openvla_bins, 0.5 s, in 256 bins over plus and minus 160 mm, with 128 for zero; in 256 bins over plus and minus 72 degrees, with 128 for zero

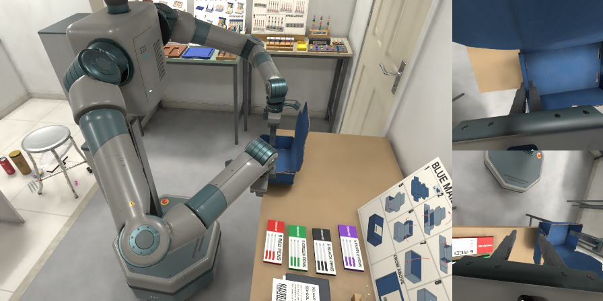R 117 113 966, 12 39 91, 15 -92 37, 60. L 201 -37 1248, 4 77 64, -17 63 -76, 9. Base. Camera 1590, -4 -77 -64

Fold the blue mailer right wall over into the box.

151 93 166 105 126 132 190 128 128 128 128 128 128 0 128 128 128
